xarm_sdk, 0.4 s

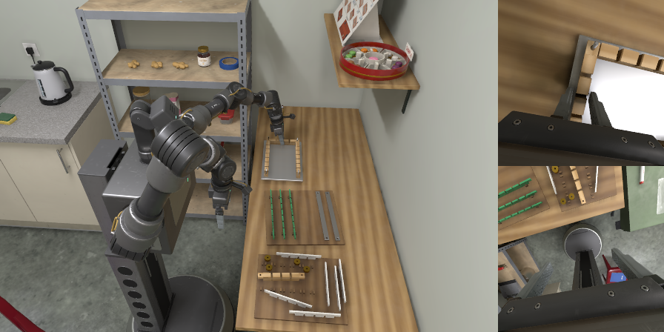R 289 -40 331, 0 0 -100, 0 -100 0, 110. L 457 772 36, 25 1 -97, 4 -100 0, 31. Base. Camera 482 -855 1268, -10 75 -66, 99 12 -1
right.set_servo_cartesian([289.2, -39.9, 331.4, 179.9, 0.1, 0.0])
right.set_gripper_position(850)
left.set_servo_cartesian([457.1, 772.1, 36.1, 179.7, -14.4, 2.5])
left.set_gripper_position(236)
base.move(0.0, 0.0, 0.0)

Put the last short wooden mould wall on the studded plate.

right.set_servo_cartesian([289.1, -40.2, 331.5, 180.0, 0.1, 0.0])
left.set_servo_cartesian([458.0, 754.6, 85.6, 179.7, -14.5, 2.6])
